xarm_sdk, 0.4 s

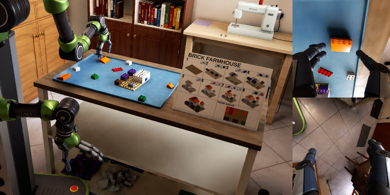R 307 -226 2, 52 -2 -86, 86 -3 52, 126, tips 0 -75 146, 12 74 147, -12 74 147. L 213 757 63, 0 1 -100, 45 89 1, 76, tips 0 47 145, 12 -46 147, -12 -46 147. Base. Camera 540 -1130 817, -2 87 -49, 100 6 7
right.set_servo_cartesian([307.2, -226.2, 1.7, 148.9, 0.1, 88.2])
right.set_gripper_position(850)
right.move_thumb(0.0, -74.9, 145.6)
right.move_index(11.5, 73.7, 146.7)
right.move_middle(-11.5, 73.7, 146.7)
left.set_servo_cartesian([212.7, 756.7, 63.0, 179.6, -0.1, 153.2])
left.set_gripper_position(513)
left.move_thumb(0.0, 46.9, 145.1)
left.move_index(11.5, -46.2, 146.8)
left.move_middle(-11.5, -46.3, 146.8)
base.move(0.0, 0.0, 0.0)

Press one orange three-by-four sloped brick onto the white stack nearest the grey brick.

right.set_servo_cartesian([307.2, -226.4, 1.6, 148.9, 0.1, 88.2])
right.move_index(11.5, 73.6, 146.8)
right.move_middle(-11.5, 73.6, 146.8)
left.set_servo_cartesian([214.2, 755.1, 24.8, 180.0, 0.2, 153.7])
left.set_gripper_position(510)
left.move_thumb(0.0, 46.9, 145.2)
left.move_index(11.5, -45.8, 146.8)
left.move_middle(-11.5, -45.9, 146.8)
base.move(-0.2, 0.0, 0.0)
